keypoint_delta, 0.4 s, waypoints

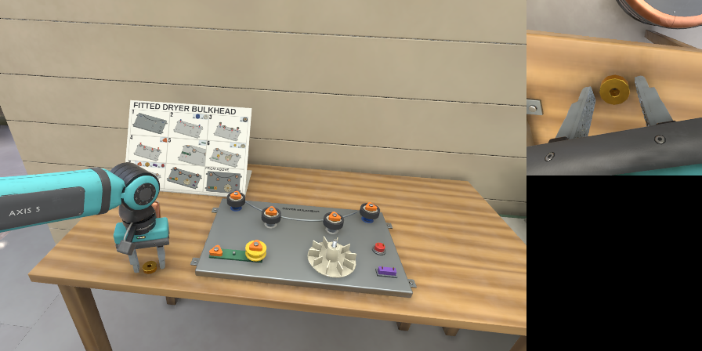R -255 575 543, 1 100 0, -97 0 -23, 48. Camera 595, 2 50 86, 100 -4 0

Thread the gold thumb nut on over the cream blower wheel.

R501506500
